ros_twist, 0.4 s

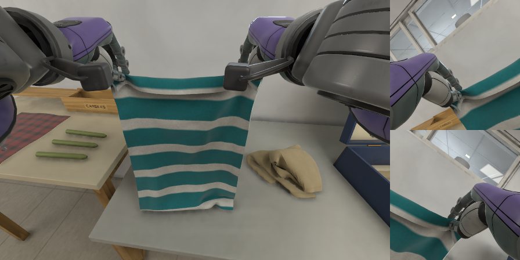R 493 -100 441, 65 -1 -76, 76 0 65, 0, tips 15 45 122, 23 58 125, 4 58 125, -13 52 122. L 494 142 441, 65 0 -76, -76 1 -65, 0, tips 16 -44 123, 22 -58 127, 3 -55 125, -12 -49 122. Base. Head 0 36. Camera 184 0 534, 81 0 -59, 0 -100 0

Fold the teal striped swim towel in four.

right_twist: {linear: {x: 0.046, y: 0.001, z: -0.052}, angular: {x: 0.02, y: 0.03, z: 0.01}}
right_gripper: {position: 0.000}
right_thumb: {thumb_x: 0.000, thumb_y: 0.000, thumb_z: 0.000}
right_index: {index_x: 0.000, index_y: 0.000, index_z: 0.000}
right_middle: {middle_x: 0.000, middle_y: 0.000, middle_z: 0.000}
right_ring: {ring_x: 0.000, ring_y: 0.000, ring_z: 0.000}
left_twist: {linear: {x: 0.046, y: 0.002, z: -0.054}, angular: {x: 0.00, y: 0.04, z: 0.01}}
left_gripper: {position: 0.000}
left_thumb: {thumb_x: 0.000, thumb_y: 0.000, thumb_z: 0.000}
left_index: {index_x: 0.000, index_y: 0.000, index_z: 0.000}
left_middle: {middle_x: 0.000, middle_y: 0.000, middle_z: 0.000}
left_ring: {ring_x: 0.000, ring_y: 0.000, ring_z: 0.000}
cmd_vel: {linear: {x: 0.000, y: 0.000}, angular: {z: 0.000}}
head: {pan: 0.00, tilt: 0.00}
